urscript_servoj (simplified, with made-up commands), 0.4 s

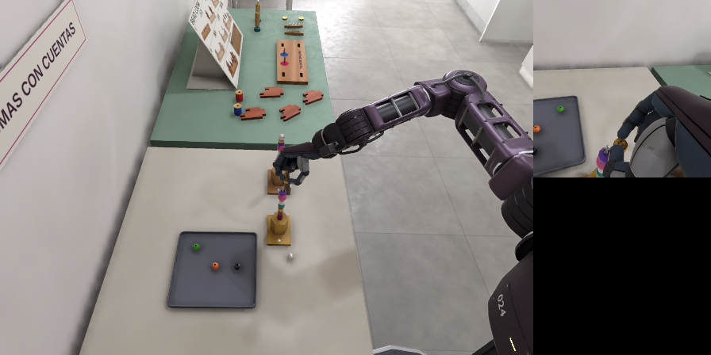R joints 99 80 -103 116 -120 50 -92, 506 -297 189, 22 44 -87, 87 -50 -3, 4, tips 15 26 91, 15 48 92, 5 37 55, -8 35 49, -18 34 44. Torso joints 694. Base. Camera 481 272 832, 8 -66 -74, -99 -15 3
servoj([1.7253, 1.4000, -1.7930, 2.0311, -2.0878, 0.8705, -1.6068])
rq_move(242)
set_thumb([0.015, 0.026, 0.091])
set_index([0.015, 0.048, 0.092])
set_middle([0.005, 0.037, 0.055])
set_ring([-0.008, 0.035, 0.049])
set_little([-0.018, 0.034, 0.044])
set_torso([0.694])
set_base([0.000, 0.000, 0.0000])

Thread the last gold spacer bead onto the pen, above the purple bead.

servoj([1.7228, 1.4064, -1.7942, 2.0274, -2.0771, 0.8694, -1.6210])
rq_move(254)
set_thumb([0.016, 0.029, 0.090])
set_index([0.016, 0.044, 0.091])
set_middle([0.005, 0.037, 0.056])
set_little([-0.017, 0.034, 0.045])
